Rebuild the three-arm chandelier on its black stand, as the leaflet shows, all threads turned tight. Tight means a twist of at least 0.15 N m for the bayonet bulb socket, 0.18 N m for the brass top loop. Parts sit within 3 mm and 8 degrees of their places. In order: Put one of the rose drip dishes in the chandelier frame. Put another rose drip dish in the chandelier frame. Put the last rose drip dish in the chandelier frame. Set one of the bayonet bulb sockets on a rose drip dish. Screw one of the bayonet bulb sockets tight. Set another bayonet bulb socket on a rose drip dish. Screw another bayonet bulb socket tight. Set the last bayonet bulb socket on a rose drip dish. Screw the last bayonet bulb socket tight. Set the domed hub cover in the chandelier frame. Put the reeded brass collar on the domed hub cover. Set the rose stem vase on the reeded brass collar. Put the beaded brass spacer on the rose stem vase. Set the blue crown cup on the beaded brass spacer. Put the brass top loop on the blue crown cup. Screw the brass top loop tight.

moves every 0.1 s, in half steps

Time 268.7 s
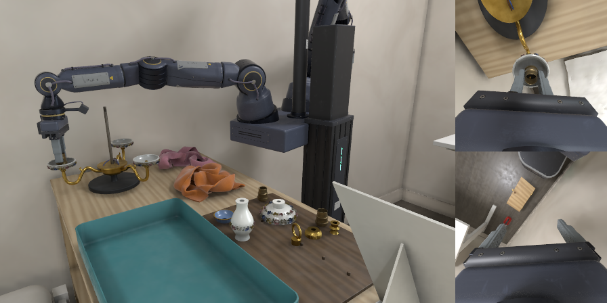C517 R633523663500600500403500525110e603443595 L369577489499600500510500401027e437514529

L504500502499612497500
L504500500498612499500
L504500502500614500500
L504500502500612500500e496506503
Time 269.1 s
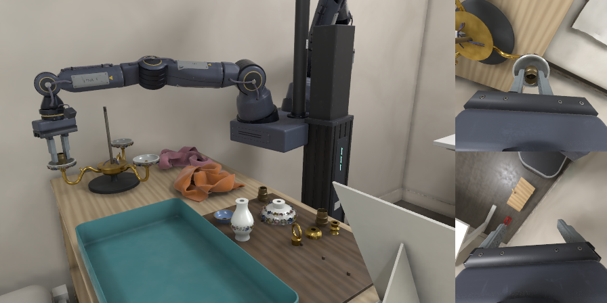C517 R633523663500600500403500525110e603443595 L369577489500600500434500425027e437514528

L504500502500614500500
L504500502500610500500
L504500502500610500500
L504500502500610500500
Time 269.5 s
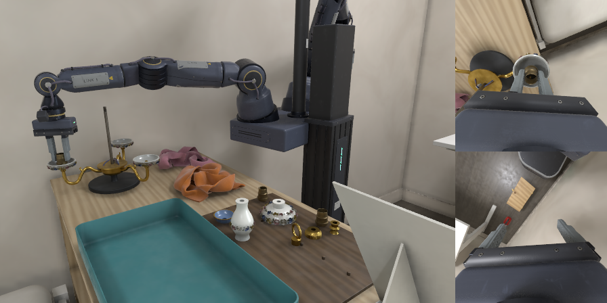C517 R633523663500600500403500525110e603443595 L369577489500600500400500500027e437514529

L504500502500610500500
L502500501500612500500
L502500501500604500500
L502500501500566500500
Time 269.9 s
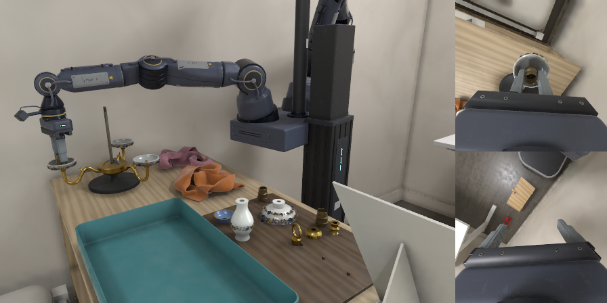C517 R633523663500600500403500525110e603443595 L369577489500600500431500572027e437513528

hold
hold
hold
L502500501500500500514
L502498501
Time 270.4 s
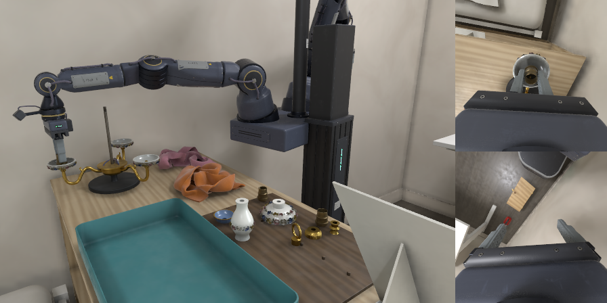C517 R633523663500600500403500525110e603443595 L369577489500600500439500579027e437513528

hold
hold
hold
hold
L502498501499474502500
